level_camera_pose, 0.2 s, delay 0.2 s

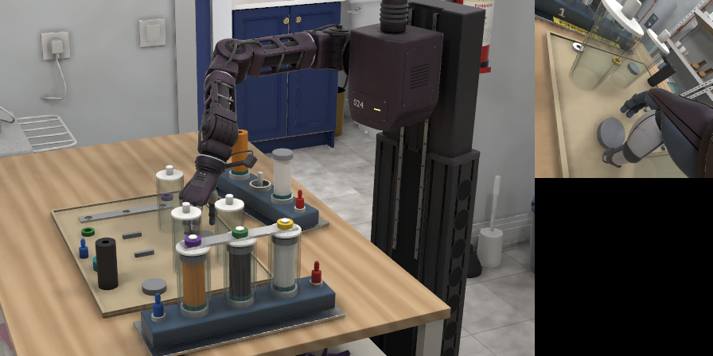R -128 808 1683, 0 100 1, -46 0 -89, 60, tips 13 3 104, 20 76 105, 5 76 106, -8 34 55, -18 33 50. Base. Camera 847, 0 38 92, 100 -1 0
R468702671500600501454500411060t500500500i500500500m500500500r500500500l500500500 B500500500

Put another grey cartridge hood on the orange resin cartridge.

R468706671500600500454500411047t500508500i500492500m500493500
